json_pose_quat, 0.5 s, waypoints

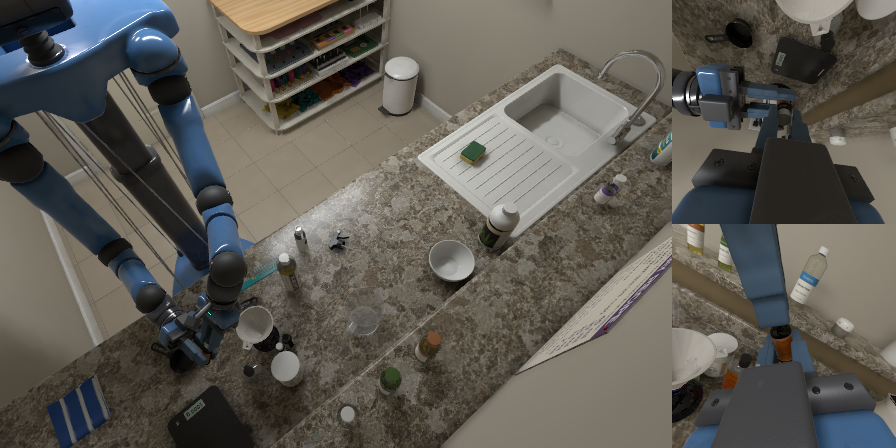R 731 -87 273, 97 21 -7, 21 -78 59, 23. L 719 -56 316, 15 -57 -81, 97 23 2, 20. Base. Camera 1103 79 1215, -43 28 -86, 61 79 -4
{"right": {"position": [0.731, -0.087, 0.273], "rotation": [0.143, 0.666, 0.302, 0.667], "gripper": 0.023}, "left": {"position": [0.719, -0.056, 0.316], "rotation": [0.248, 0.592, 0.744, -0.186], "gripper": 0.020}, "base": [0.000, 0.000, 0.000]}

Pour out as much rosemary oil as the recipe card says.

{"right": {"position": [0.730, -0.087, 0.273], "rotation": [0.143, 0.668, 0.297, 0.667], "gripper": 0.017}, "left": {"position": [0.716, -0.043, 0.335], "rotation": [0.255, 0.613, 0.727, -0.177], "gripper": 0.014}}
